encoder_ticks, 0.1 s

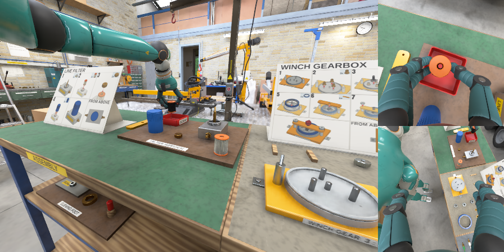R joints 100 55 -18 91 -55 110 -106, 366 -109 467, -10 62 -78, 99 17 1, 126, tips 0 -75 146, 12 74 147, -12 74 147. L joints 61 82 -48 69 -110 63 -49, 590 614 98, 44 29 -85, 55 -83 0, 31, tips 0 24 145, 12 -24 146, -12 -24 147. Torso joints 470. Base. Head 46 17. Camera 173 67 205, 66 69 -30, 72 -70 0
3189,2674,1841,3084,1425,3296,838,126,0,-75,146,12,74,147,-12,74,147,2742,2975,1502,2838,793,2759,1491,31,0,24,145,12,-24,146,-12,-24,147,470,0,0,2048,2570,2246

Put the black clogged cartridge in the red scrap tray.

3189,2673,1841,3084,1424,3296,838,126,0,-75,146,12,74,147,-12,74,147,2733,2973,1499,2850,785,2753,1508,16,0,16,143,12,-18,144,-12,-16,144,470,0,0,2048,2569,2245
